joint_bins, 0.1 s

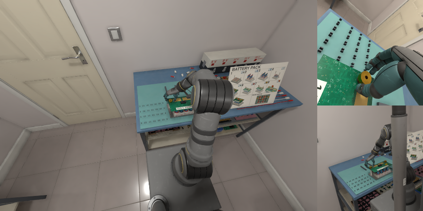R joints 7 18 -13 107 47 63 -114, 452 -16 105, 1 -1 -100, 34 94 -1, 31, tips 13 18 104, 17 62 105, 4 61 105. Torso joints 487. Base. Camera 13 145 651, 60 -11 -79, -18 -98 0

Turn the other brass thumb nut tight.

129 143 134 105 111 153 105 100 128 128 128 128 128 128 128 128 128 128 128 128 128
